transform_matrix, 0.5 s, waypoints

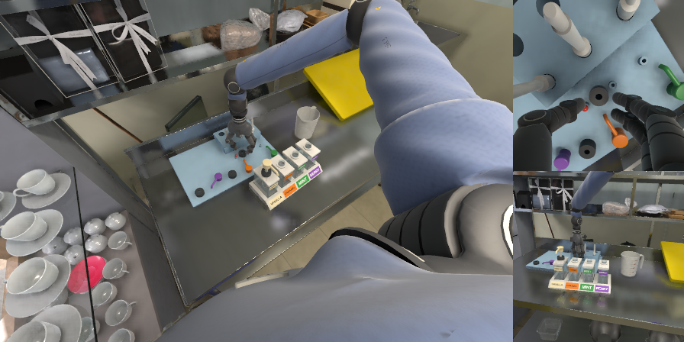R 787 -240 67, 1 0 -100, -55 -83 -1, 45, tips 0 -34 177, 15 33 178, -15 33 178. Head -24 53. Camera 126 -36 801, 54 -24 -80, -40 -92 0
matrix: 0.833 -0.553 0.007 0.787 -0.553 -0.833 0.003 -0.240 0.005 -0.006 -1.000 0.067; gripper: 0.045; thumb: 0.000 -0.034 0.177; index: 0.015 0.033 0.178; middle: -0.015 0.033 0.178
head: -0.411 0.929

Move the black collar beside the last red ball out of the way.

matrix: 0.833 -0.552 0.007 0.787 -0.553 -0.834 0.003 -0.241 0.004 -0.006 -1.000 0.032; gripper: 0.044; index: 0.015 0.032 0.178
head: -0.410 0.928
